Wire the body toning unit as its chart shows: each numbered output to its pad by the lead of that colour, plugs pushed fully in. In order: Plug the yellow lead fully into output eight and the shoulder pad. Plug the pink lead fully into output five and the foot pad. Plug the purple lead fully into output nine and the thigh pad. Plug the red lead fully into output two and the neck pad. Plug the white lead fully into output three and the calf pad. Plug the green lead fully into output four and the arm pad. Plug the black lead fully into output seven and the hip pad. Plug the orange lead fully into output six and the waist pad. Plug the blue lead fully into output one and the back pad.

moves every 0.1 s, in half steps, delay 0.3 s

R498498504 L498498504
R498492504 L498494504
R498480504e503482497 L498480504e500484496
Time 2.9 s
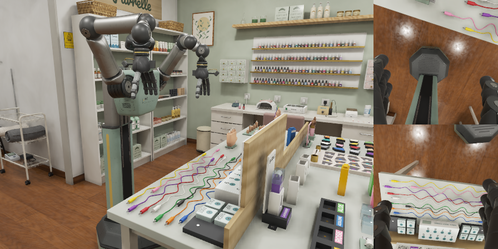C513 R455531516499600500532500595126t500425645i523574647m500574647r477574647e391461557 L521541616500600501469501405126t500576645i523426647m500426647r477426647e493465689

R498464504e502466496 L498464504e502466496
R498452504e504456500 L498452504e500456496
R497444503e509452504 L498446504e494456495
R497448503e507454503 L499448502e494456493
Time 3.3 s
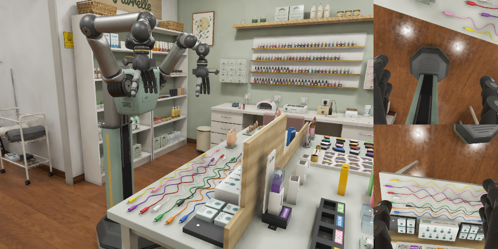C513 R455526516499600500532500595126t500425645i523574647m500574647r477574647e391458557 L521537616500600501469501405126t500576645i523426647m500426647r477426647e493461689

R498456504e505458498 L498458504e500460496
R501458503e503460497 L497460503e502460496
R499460502e502460495 L497460503e502462496
R498470504e498466490 L498470504e508466497
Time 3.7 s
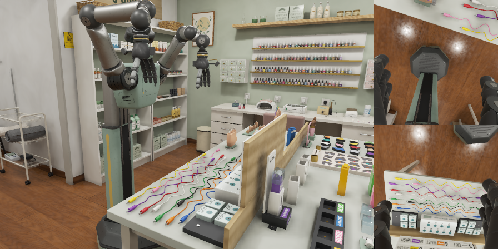C513 R454516516499600500532500595126t500425645i523574647m500574647r477574647e392448558 L521526616500600501469501405126t500576645i523426647m500426647r477426647e492451688

hold
hold
hold
hold
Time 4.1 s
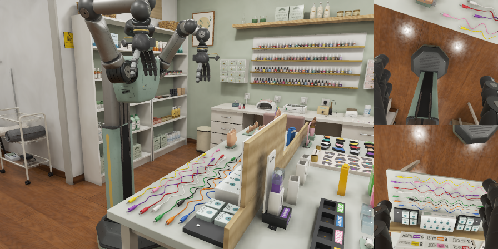C513 R455510516499600500532500595126t500425645i523574647m500574647r477574647e391441556 L521520616500600501469501405126t500576645i523426647m500426647r477426647e494444689

hold
hold
B502496499
B507489496
B512480493
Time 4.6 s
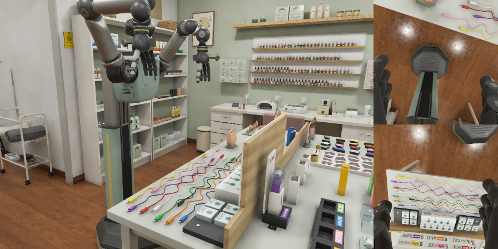C513 R455510516499600500532500595126t500425645i523574647m500574647r477574647e391441557 L521520616500600501469501405126t500576645i523426647m500426647r477426647e493444689

B516472491
B521464489
B525458486
B528453484
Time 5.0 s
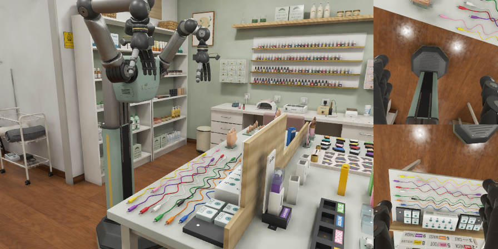C513 R454509510499600500534500594126t500425645i523574647m500574647r477574647e391441548 L521520609500600500467500405126t500576645i523426647m500426647r477426647e496444678

B529449483
B532445482
B533443481
B534441480
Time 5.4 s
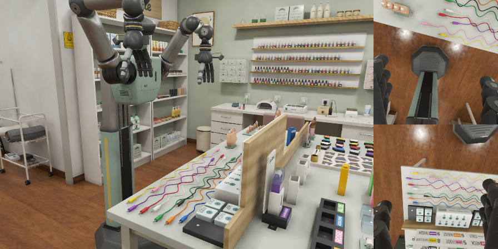C513 R451510485499600500538500593126t500425645i523574647m500574647r477574647e390441526 L523520581500600501463501407126t500576645i523426647m500426647r477426647e500444651

R499498502 B534441480
B534441480
L498498504 B532444481
B531446482
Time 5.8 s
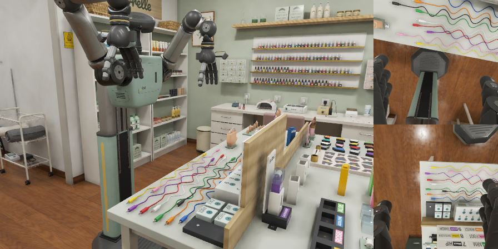C513 R446510454499600500543500590126t500425645i523574647m500574647r477574647e387441499 L523520546500600501458501409126t500576645i523426647m500426647r477426647e505444617

B529450483
B526456485
B523462487
B519469490
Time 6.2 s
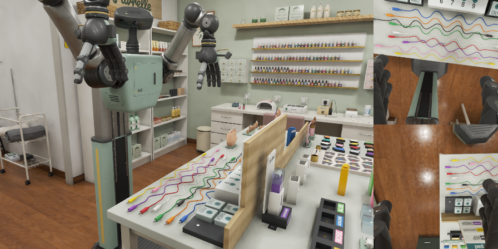C513 R439510425500600500548500588126t500425645i523574647m500574647r477574647e383441474 L521520512500600501453501412126t500576645i523426647m500426647r477426647e507444585

B514477492
B509485495
B504492497
hold
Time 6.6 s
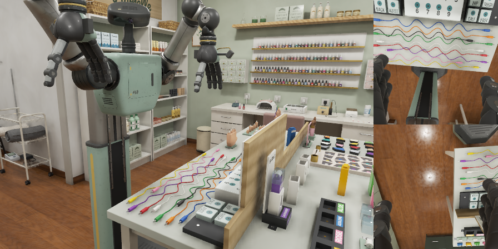C513 R434510405499600501551500586126t500425645i523574647m500574647r477574647e380441459 L519520490500600501450501414126t500576645i523426647m500426647r477426647e508444566

hold
hold
hold
hold
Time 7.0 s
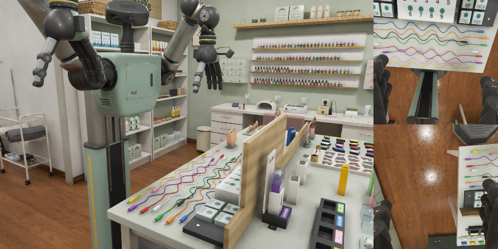C513 R432510403500600500552500585126t500425645i523574647m500574647r477574647e379441457 L518520487500600501449501414126t500576645i523426647m500426647r477426647e508444564

hold
hold
hold
hold
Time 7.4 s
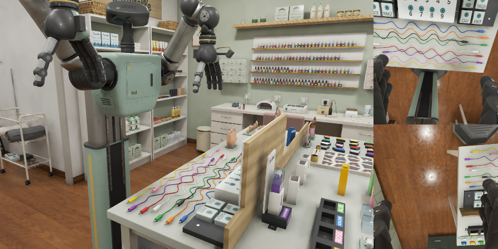C513 R433510402499600500552500585126t500425645i523574647m500574647r477574647e380441456 L519520486500600501449501414126t500576645i523426647m500426647r477426647e507444563

hold
Li500497499r500497499
Li500489495r500489495
Li500482491r500482491
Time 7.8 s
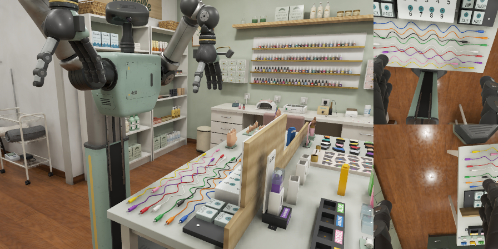C513 R432510403499600500552500585126t500425645i523574647m500574647r477574647e379441457 L518520487500600501449501414126t500576645i523426647m500426647r477426647e508444563

Li500481489r500481489
Li500484490r500484490
Li500489491r500489491
Li500491493r500491493
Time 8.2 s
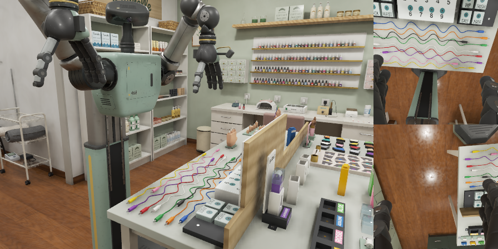C513 R432510403499600500552500585126t500425645i523574647m500574647r477574647e380441457 L519520486500600501449501414126t500576645i523413641m500426647r477413641e507444563

hold
hold
Ri500503499r500503499
Ri500512495r500512495
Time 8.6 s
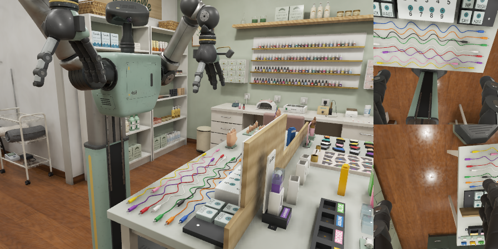C513 R432510403499600500552500585126t500425645i523574647m500574647r477574647e380441457 L519520486500600501449501414126t500576645i523399631m500426647r477399631e508444563

Ri500518491r500518491
Ri500518490r500518490
Ri500518487r500518487
Ri500513490r500513490
hold
